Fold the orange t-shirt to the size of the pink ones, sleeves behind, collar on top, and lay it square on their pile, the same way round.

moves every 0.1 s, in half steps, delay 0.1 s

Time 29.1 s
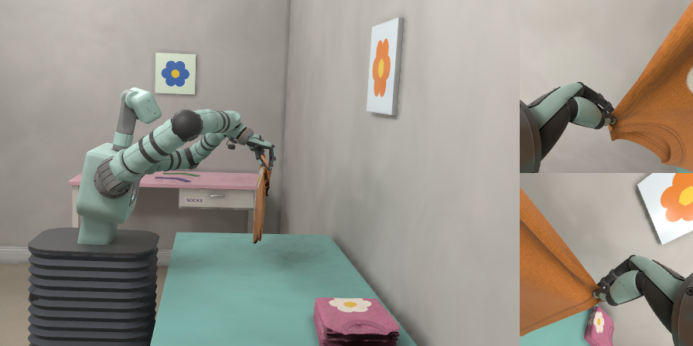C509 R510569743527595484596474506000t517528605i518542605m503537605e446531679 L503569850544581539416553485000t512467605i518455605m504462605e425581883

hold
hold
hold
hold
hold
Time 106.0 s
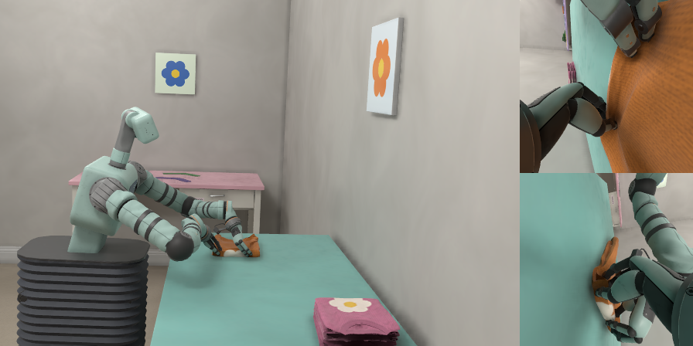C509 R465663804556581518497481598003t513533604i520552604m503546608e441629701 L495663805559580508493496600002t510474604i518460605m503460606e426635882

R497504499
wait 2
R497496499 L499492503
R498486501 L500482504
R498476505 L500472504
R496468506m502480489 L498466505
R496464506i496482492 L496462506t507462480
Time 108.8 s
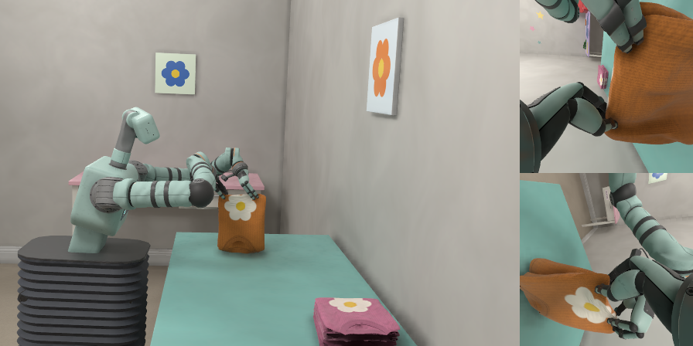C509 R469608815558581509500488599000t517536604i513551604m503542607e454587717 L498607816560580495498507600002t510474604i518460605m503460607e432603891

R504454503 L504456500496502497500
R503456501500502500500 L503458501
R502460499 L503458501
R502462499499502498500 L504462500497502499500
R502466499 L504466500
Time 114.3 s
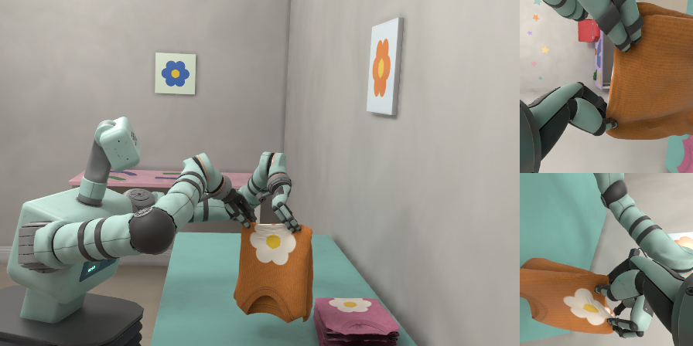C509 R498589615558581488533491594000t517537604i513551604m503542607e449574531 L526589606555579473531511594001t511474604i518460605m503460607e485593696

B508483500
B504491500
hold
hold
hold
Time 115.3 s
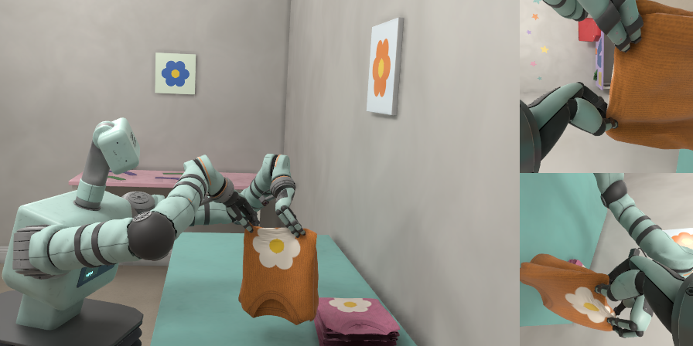C509 R499589606558581487533491594000t517537604i513551604m503542607e451574522 L528589598555579472531511594001t511474604i518460605m503460607e486594687

hold
R497498499
hold
hold
hold
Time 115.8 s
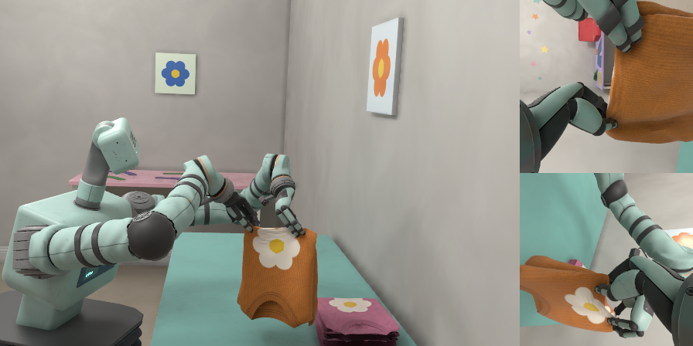C509 R499589606558581487533491594000t518537604i513551604m503542607e451574522 L528589598555579472531511594001t511474604i518460605m503460607e486593687

hold
hold
hold
hold
hold
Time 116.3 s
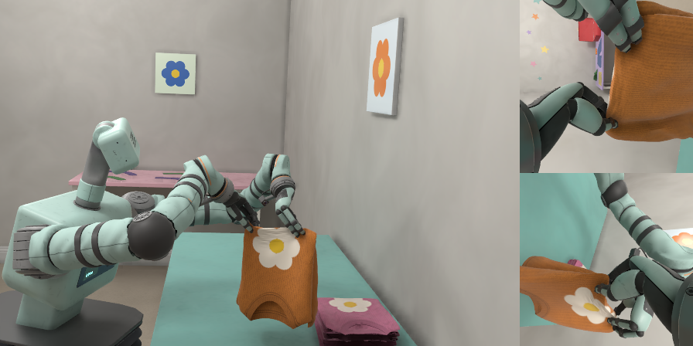C509 R499589606558581487533491594000t518537604i513551604m503542607e451574522 L528589598555579472531511594001t511474604i518460605m503460607e486593687

hold
hold
hold
hold
hold
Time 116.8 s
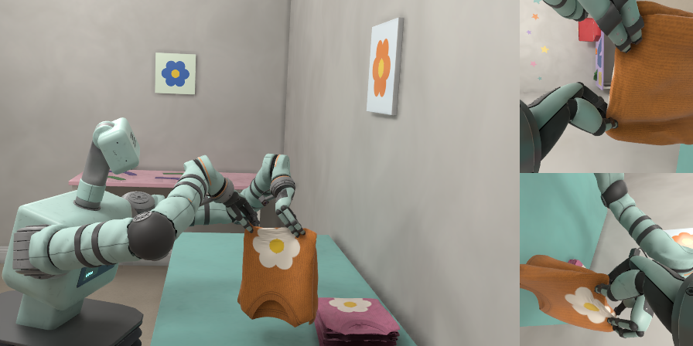C509 R499589606558581487533491594000t518537604i513551604m503542607e451574522 L528589598555579472531511594001t511474604i518460605m503460607e486593687

hold
hold
hold
hold
hold
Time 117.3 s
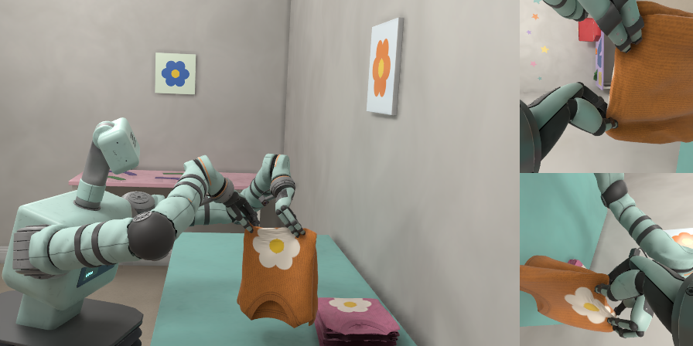C509 R499589606558581487533491594000t518537604i513551604m503542607e451574522 L528589598555579472531511594001t511474604i518460605m503460607e486593687

hold
hold
hold
hold
R497496499
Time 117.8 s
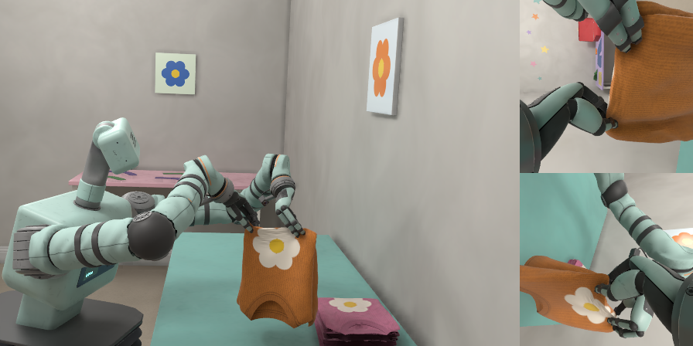C509 R499589606558581487533491594000t518537604i513551604m503542607e451574522 L528589598555579472531511594001t511474604i518460605m503460607e486593687

R505494497499498498500 L506496499499498498500
R512492496 L516494501498496496500
R518492495501496497500 L521492501500496496500
R522492495500494496500 L523492502500496496500
R524492494499494494500 L526494503497496495500
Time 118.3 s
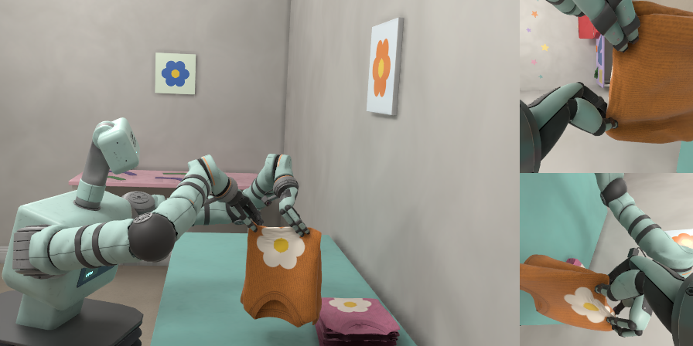C509 R502588606559580489531491595000t518537604i513551604m503542607e451576522 L531588598557577473529511595001t511474604i518460605m503460607e487593686

R525492496499496494500 L529492503497494495500
R529492496499494494500 L530492502499494494500
R531490495499494494500 L532494502499492494500
R533492494499494494500 L537494502498492492500
R535492494499492494500 L539492502498492492500i495524485
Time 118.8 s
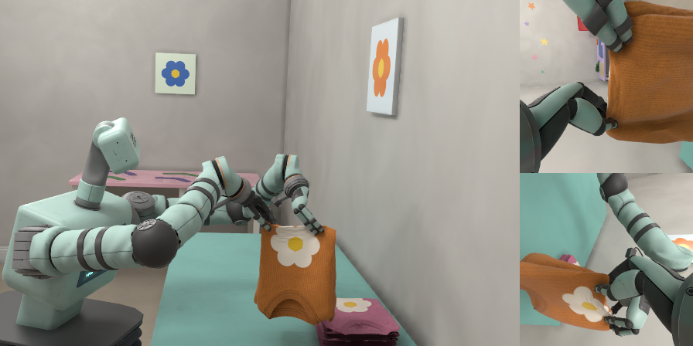C509 R511587605564577491525491596000t518537604i513551604m503541606e452579523 L540587599562574476524511596001t511474604i518460605m503460607e487594683

R538492494499492494500 L540494504498492492500
R539494493498492492500 L540496504498492492500
R539494493498492492500 L540496504497492490500
R540494495498492492500 L542496503497492490500t507462480
R540496495498492492500m502485491 L542496503498492492500
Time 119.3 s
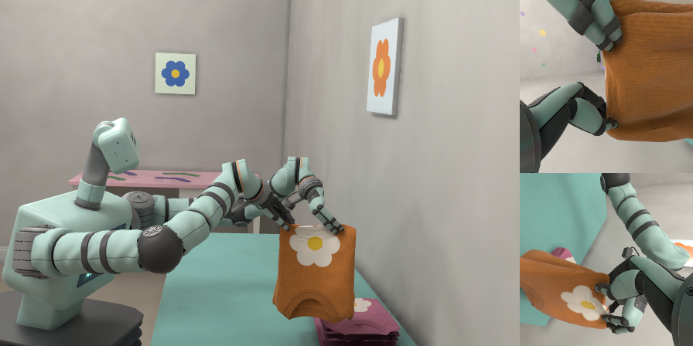C509 R523586604568573495516491598000t519538604i513551604m503540606e454582526 L552586600569569479518511598001t511474604i518460605m503460607e488594680

R540496495498492492500 L541496506498492492500
R540496495500492491500 L540496504497492490500
R538496496500492491500 L540498504497492490500
R538498494499494489500 L540500504498492487500
R536498495499494489500 L538500503500494487500
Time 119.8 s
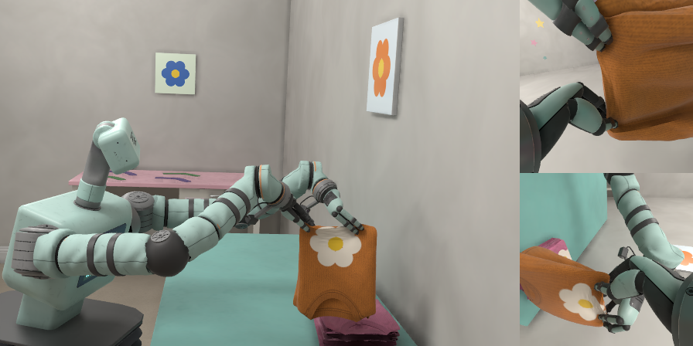C509 R535586603573568500508492599000t520539603i513551604m503538606e457585532 L565586602576563483512513599001t511473604i518460605m503460607e489594675

R534500496499494489500 L536500504501494488500
R532500497499496489500 L533502503499494489500
R529500496499496489500 L531504504499496489500
R528500497500496491500 L530502505499496489500
R526502498498496492500 L526502503500496491500
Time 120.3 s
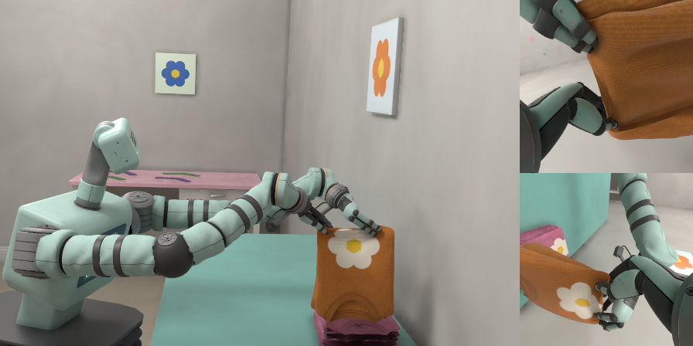C509 R546587602579561504501492600000t521539603i513551604m503538605e459588538 L576587603582555487508512599001t511473604i518460605m503460607e489594670

R523500497498496492500 L524502503500496491500
R519498497501496493500 L520500503499496494500
R514500497 L514500502499496494500
R505498497500500496500 L507500501
L500498500
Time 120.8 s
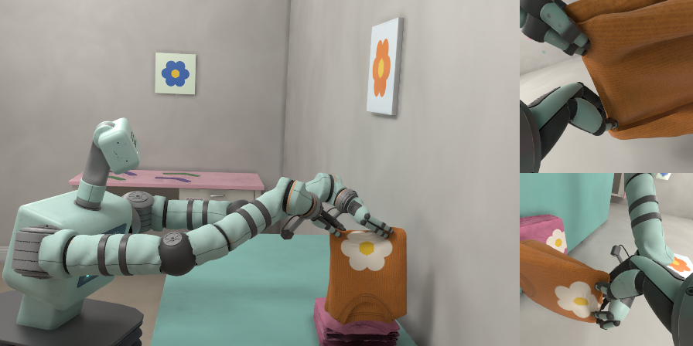C509 R554589602582557507497493600000t521540603i513551604m503538605e460589544 L583589604586549490505512599001t511473604i518460605m503460607e489594666

hold
R493494499500500500500
hold
hold
hold
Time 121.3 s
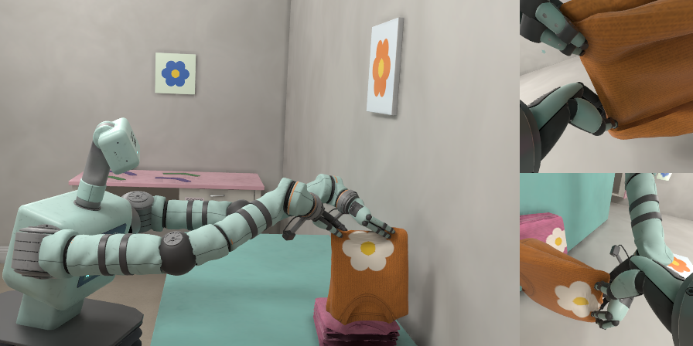C509 R554589602583556507497493600000t521540603i513551604m503538605e460589544 L584589604587549490504512599001t511473604i518460605m503460607e489594666

hold
hold
hold
R493496490501500502500 L494496492
R494496483501498502500 L495496485499502498500
R495496478503498501500 L496498479
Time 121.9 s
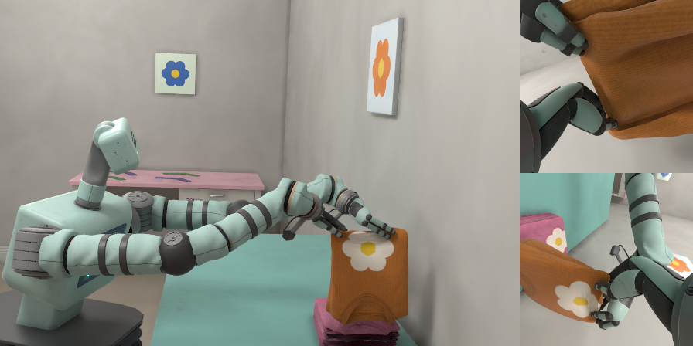C509 R554589602582557507496493600000t521540603i513551604m503538605e460589544 L584589604587549490505512599001t511473604i518460605m503460607e489594665

R494498476504498503500 L496502479498504496500
R494502474503496505500 L495504478
R495504473503496505500 L495508478500504496500
R494510476503496505500 L495514482500504496500
R495518482 L495520487
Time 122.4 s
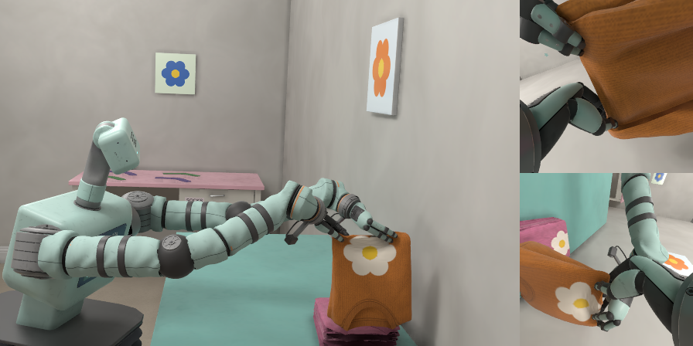C509 R554590596580559511493490599000t521540603i513551604m503538605e459590542 L584590598588546487508513599001t511473604i518460605m503460607e489595661

R495518491499502503500 L496520493499500503500
R493516499499504503500 L496516500501496506500
R492512511496508502500 L493512513503494510500
R491508522493510504500 L494508523504492512500
R492504533493510504500 L493504530505490513500
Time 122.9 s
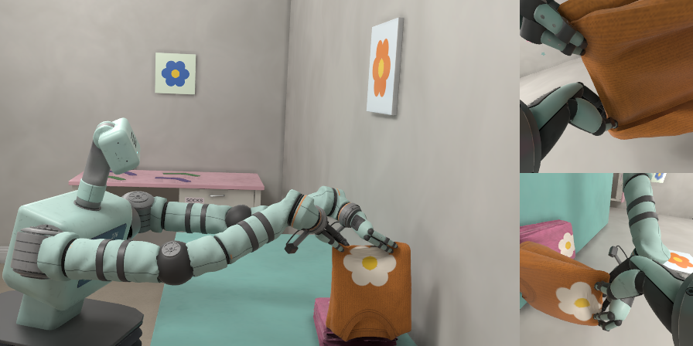C509 R554596595578562509495491600000t521540603i513551604m503538605e459593541 L584596597586550489505512599001t511473604i518460605m503460607e489597660

R492502538495510503500 L493502535505490513500
R490504537495510503500 L494504537505492513500i495524485
R491506536495510503500 L494506537505492515500
R491510536496508502500 L493508535505492513500
R490512534497506499500 L495510534504494512500
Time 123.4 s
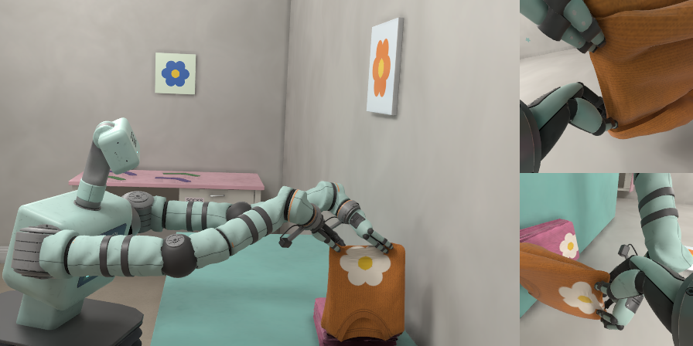C509 R554599604577564498505497600000t521540603i513551604m503538605e460590547 L583599606579561499496507600001t511474604i518461605m503460607e489595664

R492512533499504498500 L495512534504496512500
R492514533 L494514532504496512500
R491514531502504499500 L494514532504496512500
R491514531e499502521 L494516532505496511500
R492516529501502497500 L493516530505498509500
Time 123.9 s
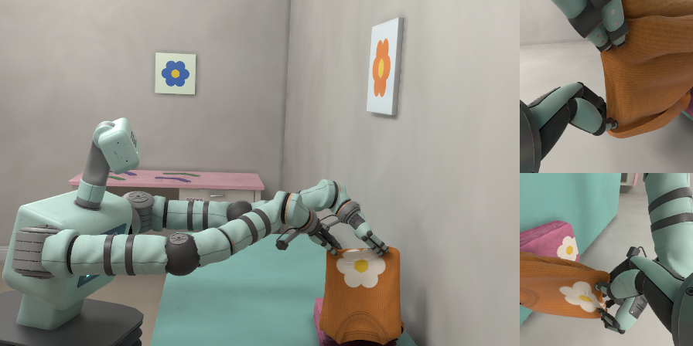C509 R553604614577564495508498600000t521540603i513551604m503538605e460592553 L583604616572569505490503599001t510474604i518461605m503460607e489595668

R491516527500502496500 L492514529502498508500
R491516527500500496500 L494514528502498508500
R492514524500500496500 L494514528501500506500
R491514522500500496500 L495514525499502507500
R491512522502500495500 L494512523
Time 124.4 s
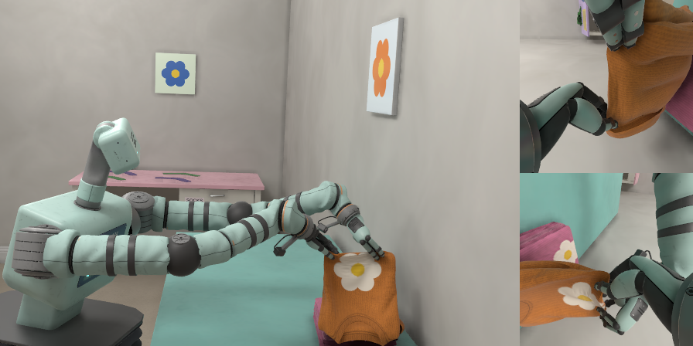C509 R553609622579561495509498600000t521540603i513551604m503538605e460594557 L582609624567574507489500599001t510474604i518461605m503460606e489597672

R491512522502500495500 L493510522500500504500
R492512520500498496500 L493512522500500504500
R492512515500498496500 L494512519500500504500
R492510515500500496500 L495508516500500504500
R492508515 L494506514500500504500
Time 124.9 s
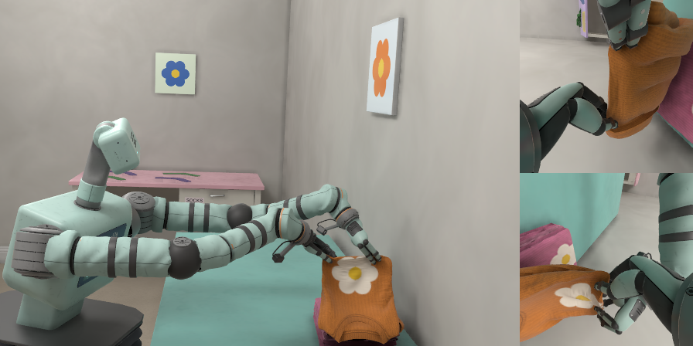C509 R552614628581558496507497600000t521540603i513551604m503538605e460597560 L582614630564577507489500599001t511474604i518461605m503460606e489599676

R492506511501500497500 L494506514
R493502504
hold
R495496498
hold
hold
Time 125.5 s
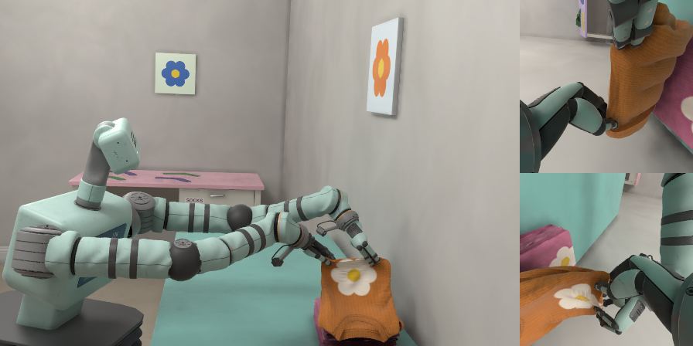C509 R552616631582557496507496600000t521540603i513551604m503538605e460598562 L582616633562578507489500599001t511474604i518461605m503460606e488600677

hold
R493498499501500497500 L496500500500502496500
R491502500 L495502503497502490500
R492504502501498497500 L496504505495502487500e495518521
R493504504 L494506505496504484500
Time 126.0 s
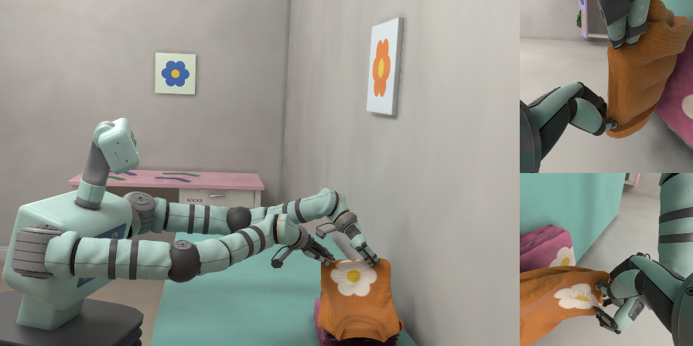C509 R552617631583556497507496600000t521540603i513551604m503538605e460599562 L582617633566575505490501600001t511474604i518461605m503460606e488602679

R492506502501498497500 L494506505495504482500
R492506502501498497500 L494508505496504484500
R492504502501498497500 L496506505497504486500
R492502502501498497500 L497504504498502487500
L496500502498502492500
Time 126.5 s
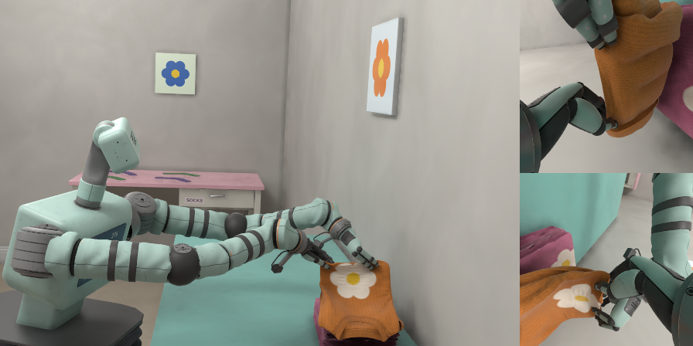C509 R552619633584554499504495600000t521540603i513551604m503538605e460601562 L582619635576565501494505600001t511474604i518461605m503460606e485609687

hold
hold
hold
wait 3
R492496493 L497496495 B500501500
R493496486 L497496486 B499503501
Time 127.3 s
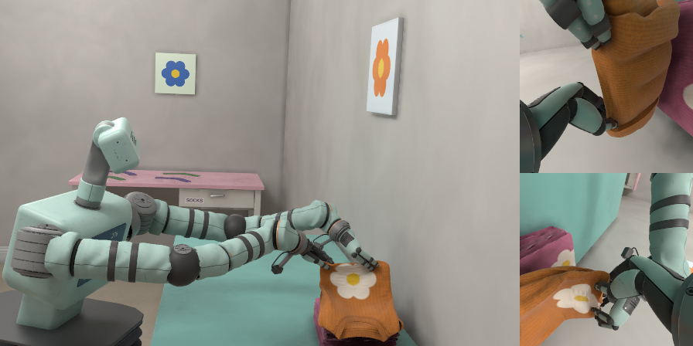C509 R551619633584554500504495600000t521540603i513551604m503538605e460601562 L582619635578563500495506600001t511474604i518461605m503460606e484610688

R494496479500502500500 L496496479 B499506503
R492496475 L495494473500502500500 B499508504
R494496470500502500500 L497496468 B499509505
R493494461 L498496461500504500500 B498511506
R493494454500504500500 L496496453 B498513506
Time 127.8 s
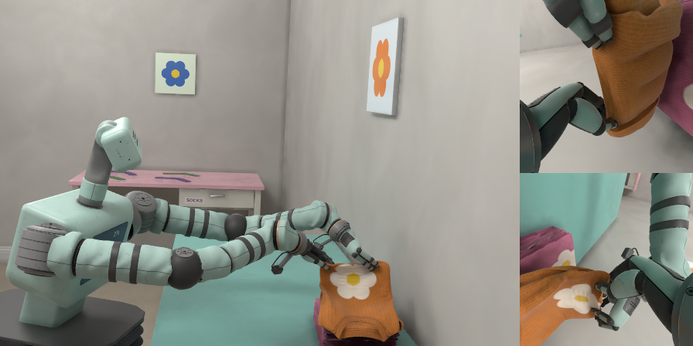C509 R552619633584554500503495600000t521540603i513551604m503538606e461602561 L582619635578563501494506600001t511474604i518461605m503460606e485610689

R492496453 L493494452 B498514507
R492496453500504500500 L494496449499504498500 B498514507
R493496450 L495496446 B497515507
R493494447500504500500 L496496444500504500500 B497515508
R492494448 L495494446 B498514508
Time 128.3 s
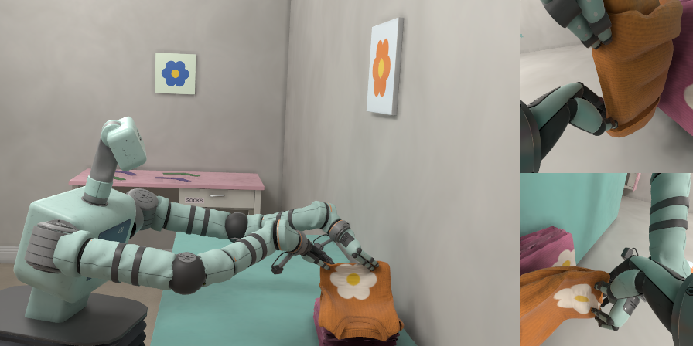C509 R551619633584554500503495600000t521540603i513551604m503538606e463604559 L582619635578563500495506600001t511474604i518461605m503460606e486609691

R493496450500504500500 L494494449500504500500 B498514507
R494496454 L496496453 B498514507
R493496459e494500467 L496496457 B498512506
R493494463500504500500e496498471 L494496462500502500500 B498510505
R493494468e495502478 L494494467 B498509505
